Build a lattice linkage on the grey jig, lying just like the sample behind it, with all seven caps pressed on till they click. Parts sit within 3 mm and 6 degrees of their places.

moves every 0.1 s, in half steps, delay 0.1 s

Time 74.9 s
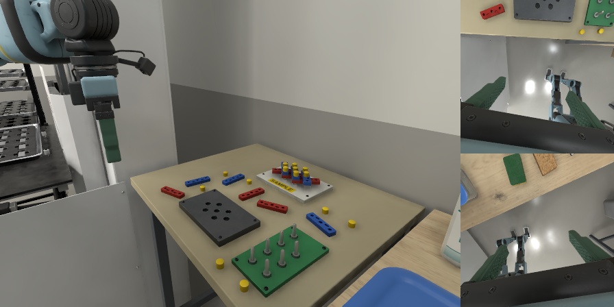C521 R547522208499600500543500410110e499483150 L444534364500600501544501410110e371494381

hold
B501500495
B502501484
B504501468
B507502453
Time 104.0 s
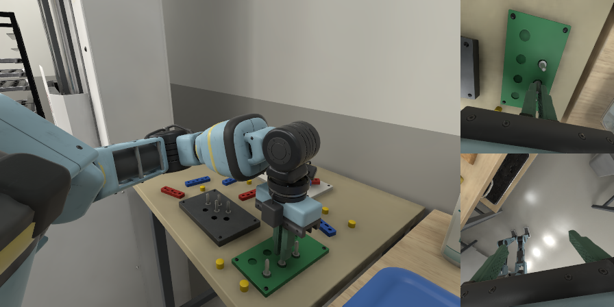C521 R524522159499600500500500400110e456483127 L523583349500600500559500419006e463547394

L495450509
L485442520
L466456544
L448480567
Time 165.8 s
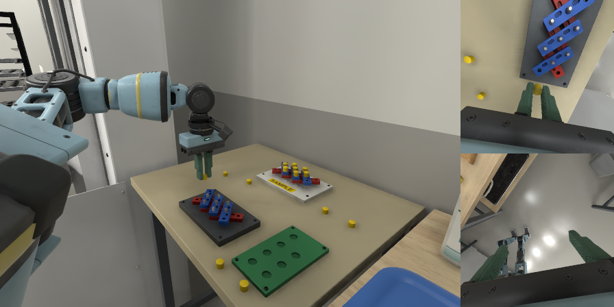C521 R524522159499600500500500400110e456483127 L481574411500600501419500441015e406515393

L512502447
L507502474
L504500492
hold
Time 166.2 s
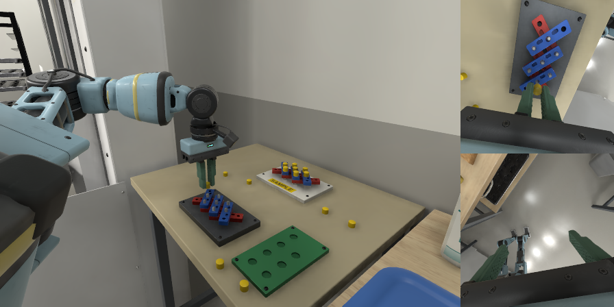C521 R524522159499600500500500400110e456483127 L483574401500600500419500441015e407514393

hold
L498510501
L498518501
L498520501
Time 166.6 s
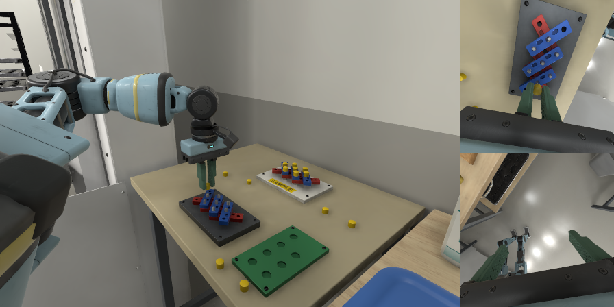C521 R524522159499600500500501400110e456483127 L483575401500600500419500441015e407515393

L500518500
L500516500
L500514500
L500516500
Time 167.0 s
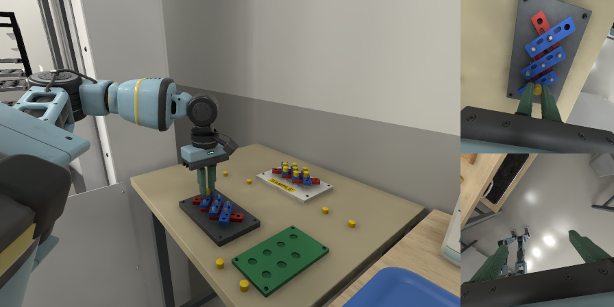C521 R524522159499600501500501400110e456483127 L483579402500600500419500441015e407515393

L500518500e500508503
L500516500
L500518500
hold
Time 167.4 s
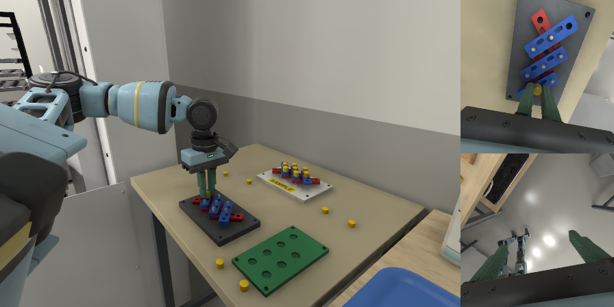C521 R524522159499600501500501400110e456483127 L483581401500600500420501441015e407516394

hold
L500508500
L500502500498502501510
L500500500498502501509
L500498500500500500500
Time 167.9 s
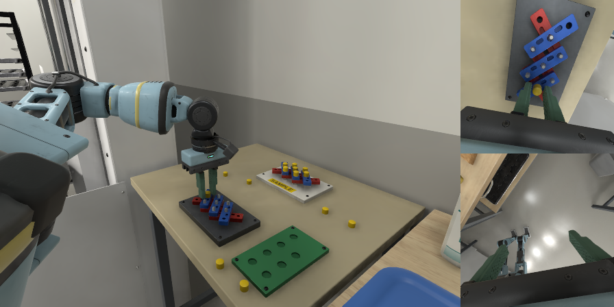C521 R524522159499600500500500400110e456483127 L483581402500600500419500441024e407516394

hold
L500496500
L500486500
L504472505
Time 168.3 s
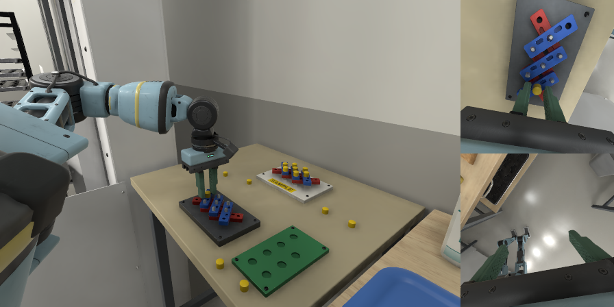C521 R524522159499600501500501400110e456483127 L483580401500600500419500441024e407515394

L521472524
L543482548500500500503
L567494575
L582498594
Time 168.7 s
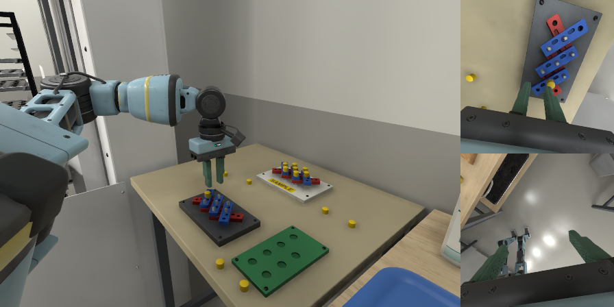C521 R524522159499600501500501400110e456483127 L489575409500600500419500441027e412517395

L587502600
L584502597
L571514584
L558528567
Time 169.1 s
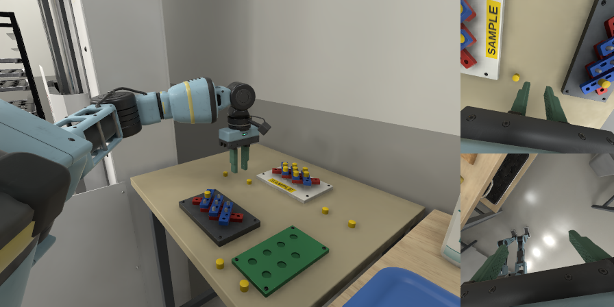C521 R524522159499600500500500400110e456483127 L507575429500600499419499441027e433526400

L535540541
L515542519
L503528508
L501510502
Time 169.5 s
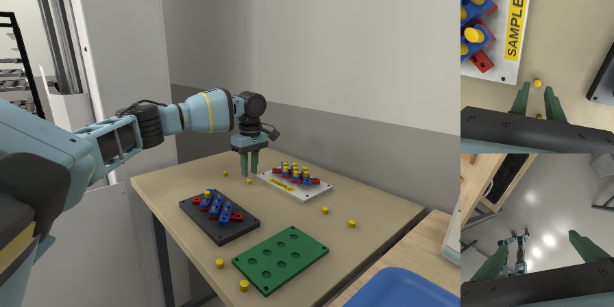C521 R524522159499600500500500400110e456483127 L513583437500600499419499441027e446534400

hold
hold
L499514498
L499528498
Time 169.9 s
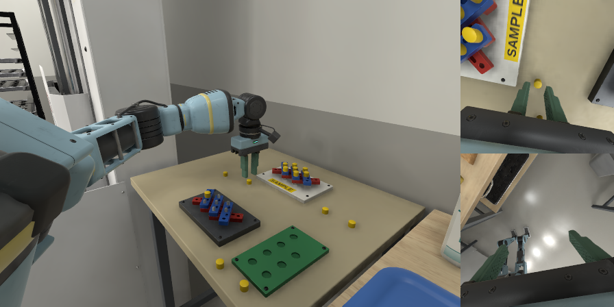C521 R524522159499600501500501400110e456483127 L513584436500600500419500441027e446534400

L499528498
L500522500
L500512500
L500506500500500500473
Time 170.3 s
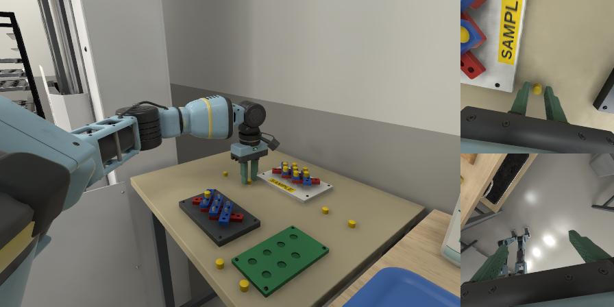C521 R524522159499600501500501400110e456483127 L513589436500600500419500441027e445534400

hold
hold
hold
L500496500
L500482500
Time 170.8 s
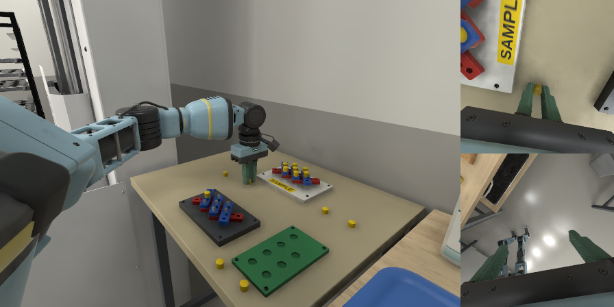C521 R524522159499600500500500400110e456483127 L513590436500600500419500441015e445534400

L502462499
L495438491
L487426480
L472440458
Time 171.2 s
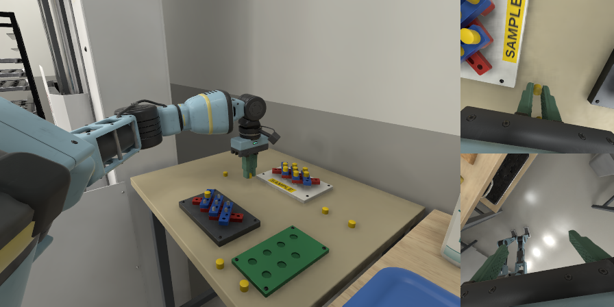C521 R524522159499600500500500400110e456483127 L513582435500600500419500441015e445533400

L459468435
L447488414e413460497
L438496399e409460491
L433500395e412460485
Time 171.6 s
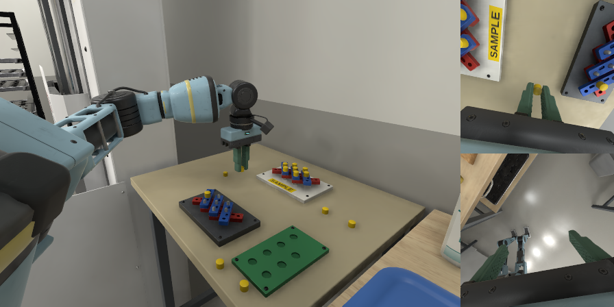C521 R524522159499600500500500400110e456483127 L505573423500600501419501441015e432525400

L438502402e426470484
L453500425e446480487
L470502452
L486502476
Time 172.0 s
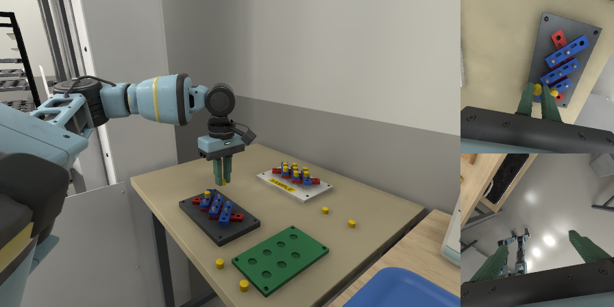C521 R524521159499600501500501400110e456483127 L492573403500600501419501441015e416519397

hold
hold
hold
L500512503
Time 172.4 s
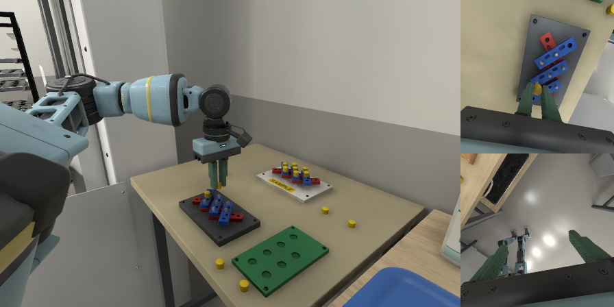C521 R524522159499600500500500400110e456483127 L491573400500600500419500441015e414518396

L500522503
L498522501
L500518500
L500516500
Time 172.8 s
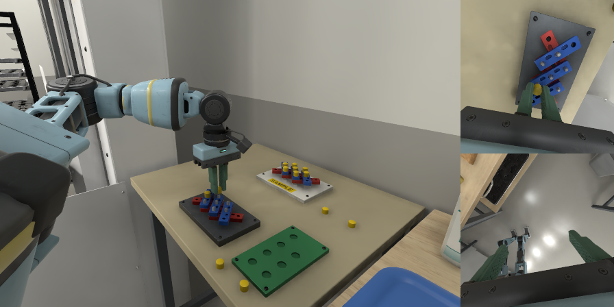C521 R524522159499600500500500400110e456483127 L491577400500600500419500441015e414518396

L500516500
L500516500
L500516500
L500516500
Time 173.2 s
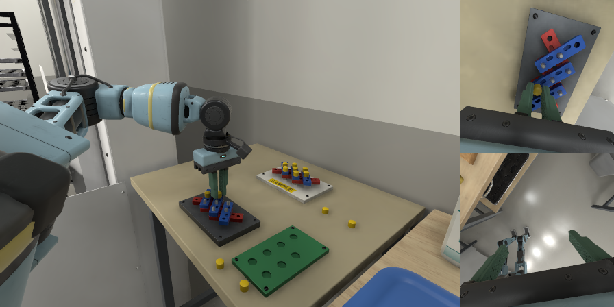C521 R524522159499600501500501400110e456483127 L491580400500600500419500441015e414518396

L500518500
L500520500
L500518500
hold
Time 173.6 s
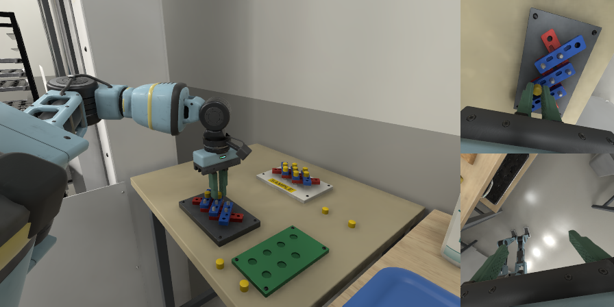C521 R524522159499600501500501400110e456483127 L491581400500600501419501441015e414518396

hold
L498508501
L498502501498500501510
L500500500498500501509
hold
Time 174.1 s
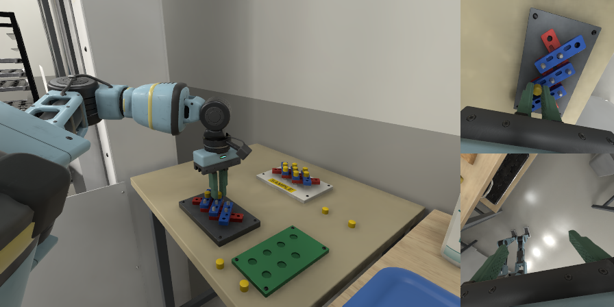C521 R524522159499600500500501400110e456483127 L491581400500600500419500441022e414518396

hold
L500496500
L500486500
L500476497500498500500
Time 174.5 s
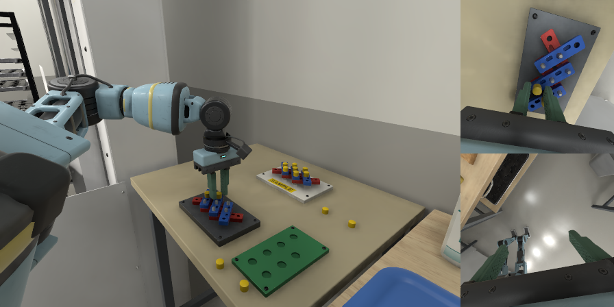C521 R524522159499600501500501400110e456483127 L491580400500600500419500441024e414518396

L501474479500490500500
L502480455500482500503
L503488423500472500500
L503496398500466500500e514510504
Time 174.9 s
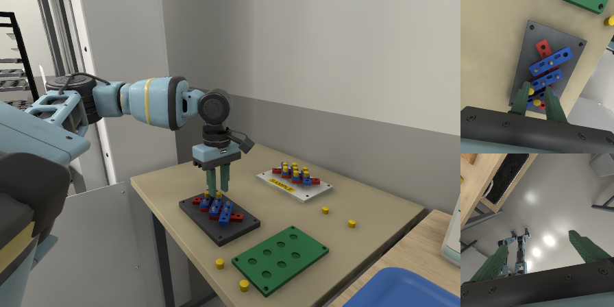C521 R524522159499600500500500400110e456483127 L491575394500600500425500434027e414517396

L505500384500462500500
L507500383500462500500
L505500384498464501500
L503504388498468501500
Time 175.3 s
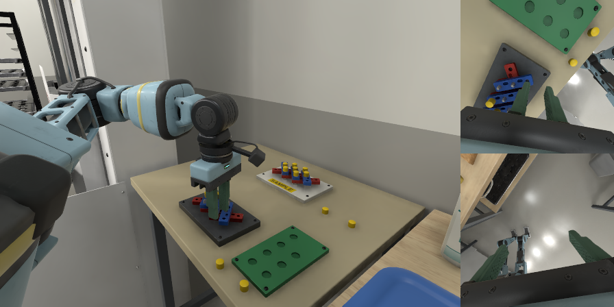C521 R524522159499600500500500400110e456483127 L492575369500600501446501416027e419519398

L504518408498476501500
L504532433499486498500
L501538463
L500536484498498501500
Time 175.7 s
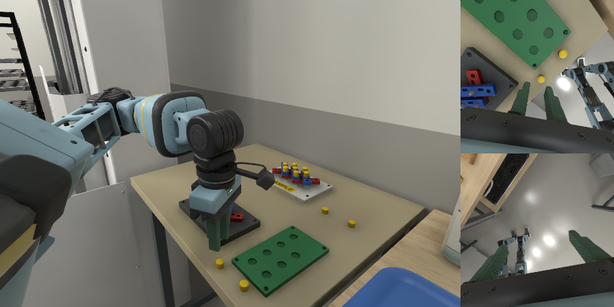C521 R524522159499600500500500400110e456483127 L493580352501600501459501409027e432525400

L499522496
hold
hold
hold
L501514502
